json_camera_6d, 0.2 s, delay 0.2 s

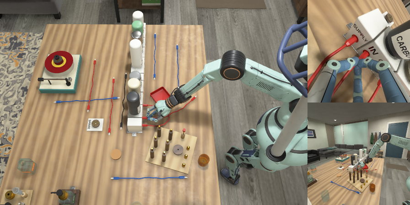R -27 85 1593, -72 50 48, -37 -86 34, 0, tips 0 -7 145, 1 3 141, -11 3 144. Base. Camera 1469, 0 -50 -87
{"arm": {"position": [-0.027, 0.085, 1.593], "rotation": [-0.586, -0.064, -0.807, -0.373, -0.863, 0.340], "gripper": 0.000, "thumb": [0.000, -0.007, 0.145], "index": [0.001, 0.003, 0.141], "middle": [-0.011, 0.003, 0.144]}, "base": [0.000, 0.000, 0.000]}

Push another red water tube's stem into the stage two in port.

{"arm": {"position": [-0.028, 0.085, 1.593], "rotation": [-0.582, -0.068, -0.810, -0.370, -0.865, 0.339], "gripper": 0.000, "thumb": [0.000, 0.006, 0.138], "index": [-0.003, -0.002, 0.138], "middle": [0.010, -0.006, 0.129]}, "base": [0.000, 0.000, 0.000]}
